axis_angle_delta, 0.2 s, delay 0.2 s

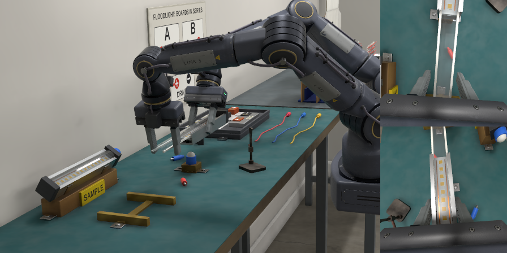R 519 175 1005, 0 53 -85, 100 0 0, 42. L 520 397 1008, -1 -24 -97, -100 1 1, 52. Base. Camera -134 1755 1409, 39 -89 -23, -92 -39 -4

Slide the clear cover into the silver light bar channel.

right position: 0.0 0.0 0.1; rotation: -1.00 0.01 0.02 0.1; gripper: 3.6
left position: -1.6 7.5 -0.6; rotation: 1.00 -0.01 0.00 13.2
base: 0.0 0.0 0.0
